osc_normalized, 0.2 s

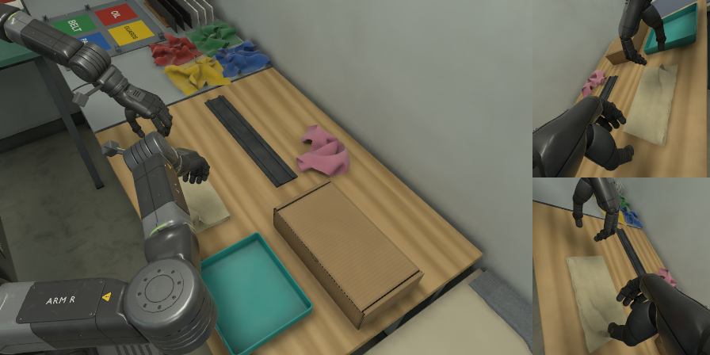R 444 -44 117, -3 -3 -100, 77 64 -4, 38, tips 15 20 125, 22 74 125, 4 73 125, -13 74 122, -28 76 109. L 451 161 113, 2 -3 -100, -70 71 -4, 38, tips 14 -20 124, 22 -73 125, 4 -73 125, -13 -74 122, -27 -76 109. Base. Camera 278 -651 841, 36 55 -76, 84 -55 0

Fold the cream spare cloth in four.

[-0.005, 0.025, -0.007, -0.001, 0.001, 0.043, 0.20, 0.000, 0.000, 0.000, 0.000, 0.000, 0.000, 0.000, 0.000, 0.000, 0.000, 0.000, 0.000, 0.000, 0.000, 0.000, 0.017, -0.004, -0.006, -0.001, 0.001, -0.029, 0.20, 0.000, 0.000, 0.000, 0.000, 0.000, 0.000, 0.000, 0.000, 0.000, 0.000, 0.000, 0.000, 0.000, 0.000, 0.000, 0.000, 0.000, 0.000]
